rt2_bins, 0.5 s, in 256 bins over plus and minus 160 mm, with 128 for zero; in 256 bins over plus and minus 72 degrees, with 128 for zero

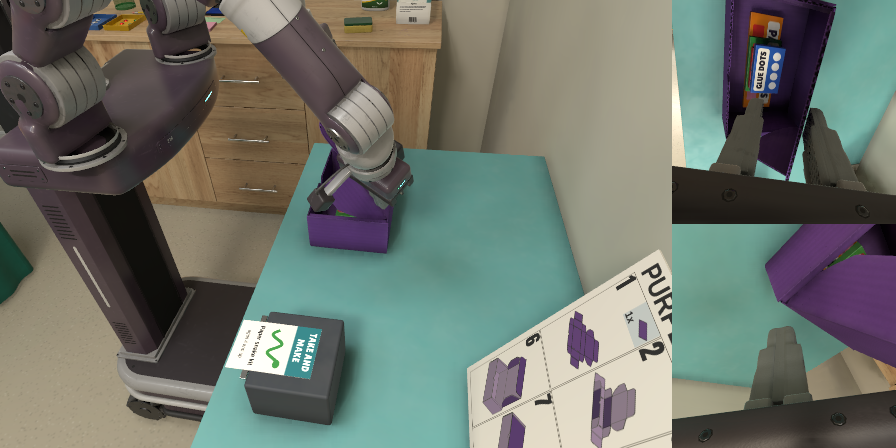R 527 -150 155, 11 48 -87, -83 52 19, 0. L 410 10 231, 36 0 -93, 93 -1 36, 36. Base. Camera 572 -717 599, -16 73 -66, 98 18 -4

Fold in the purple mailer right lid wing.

0 136 206 103 105 124 180 255 88 126 89 118 139 124 158 128 128 128
